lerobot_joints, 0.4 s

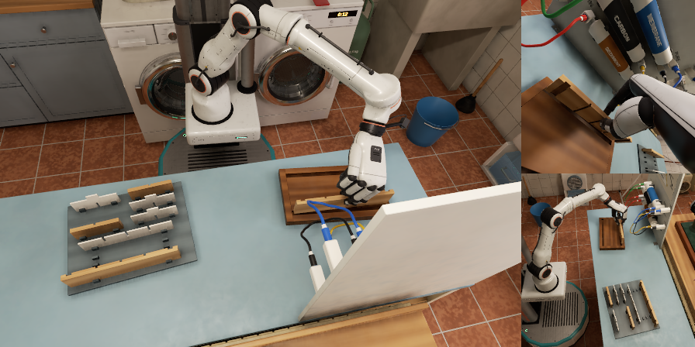R joints -47 25 78 -69 79 34, 616 367 915, 7 -34 -94, 100 -2 8, 0, tips 21 52 176, 23 80 178, 9 62 92, -14 58 82, -29 53 80. Torso joints 313. Camera 1043 23 1733, -54 11 -84, 13 99 5
{"j1.pos": -47.0, "j2.pos": 24.7, "j3.pos": 77.7, "j4.pos": -69.0, "j5.pos": 79.3, "j6.pos": 34.4, "grip.pos": 0, "thumb_x.pos": 20.9, "thumb_y.pos": 52.2, "thumb_z.pos": 176.1, "index_x.pos": 23.2, "index_y.pos": 80.4, "index_z.pos": 178.1, "middle_x.pos": 9.0, "middle_y.pos": 61.7, "middle_z.pos": 92.4, "ring_x.pos": -14.1, "ring_y.pos": 58.1, "ring_z.pos": 82.1, "little_x.pos": -28.6, "little_y.pos": 53.4, "little_z.pos": 80.0, "t1.pos": 312.9}

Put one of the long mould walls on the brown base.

{"j1.pos": -47.1, "j2.pos": 24.9, "j3.pos": 78.0, "j4.pos": -69.3, "j5.pos": 79.4, "j6.pos": 35.5, "grip.pos": 0, "thumb_x.pos": 24.6, "thumb_y.pos": 77.6, "thumb_z.pos": 166.3, "index_x.pos": 26.9, "index_y.pos": 55.1, "index_z.pos": 168.0, "middle_x.pos": 8.9, "middle_y.pos": 61.6, "middle_z.pos": 92.6, "ring_x.pos": -14.6, "ring_y.pos": 58.2, "ring_z.pos": 81.6, "little_x.pos": -27.1, "little_y.pos": 53.3, "little_z.pos": 80.6, "t1.pos": 313.0}
